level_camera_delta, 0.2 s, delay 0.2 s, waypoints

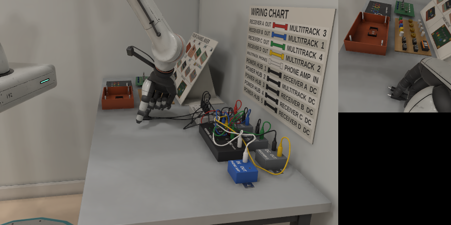R -91 387 1045, -36 93 -11, 16 18 97, 50, tips 22 18 176, 22 116 178, 9 62 106, -14 57 94, -30 56 85. Base. Camera 422, 0 34 94, 100 0 0

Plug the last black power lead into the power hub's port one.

R496507477500499501499t500500500i500496500m500500499r500500499l500501499 B500500500
